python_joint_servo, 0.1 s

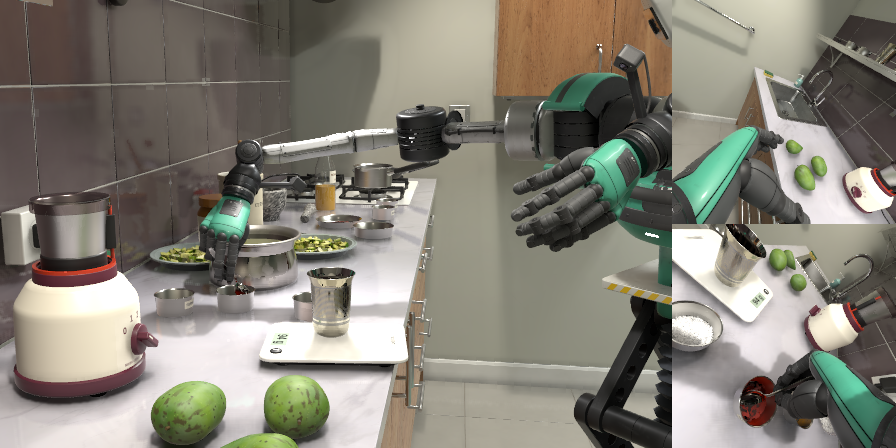R joints 88 72 -94 45 129 -65 -87, 503 -614 970, 10 -17 -98, 70 71 -5, 0, tips 15 44 124, 23 52 125, 6 53 125, -10 42 59, -21 41 54. L joints 52 29 -48 141 13 -100 134, 441 7 1176, 55 -71 -44, -74 -66 15, 96, tips 15 12 123, 21 -106 124, 4 -106 125, -13 -107 122, -28 -104 102. Torso joints 307. Camera 1128 585 1318, -58 -80 -19, -81 59 0
right.servo_j([1.532, 1.256, -1.647, 0.781, 2.250, -1.134, -1.518])
right.gripper.move(0.000)
right.move_thumb(0.015, 0.044, 0.124)
right.move_index(0.023, 0.052, 0.125)
right.move_middle(0.006, 0.053, 0.125)
right.move_ring(-0.010, 0.042, 0.059)
right.move_little(-0.021, 0.041, 0.054)
left.servo_j([0.909, 0.511, -0.833, 2.458, 0.232, -1.751, 2.332])
left.gripper.move(0.096)
left.move_thumb(0.015, 0.012, 0.123)
left.move_index(0.021, -0.106, 0.124)
left.move_middle(0.004, -0.106, 0.125)
left.move_ring(-0.013, -0.107, 0.122)
left.move_little(-0.028, -0.104, 0.102)
torso.move(0.307)

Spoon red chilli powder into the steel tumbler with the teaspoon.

right.move_thumb(0.015, 0.046, 0.123)
right.move_middle(0.006, 0.052, 0.124)
right.move_ring(-0.010, 0.042, 0.060)
right.move_little(-0.021, 0.041, 0.053)
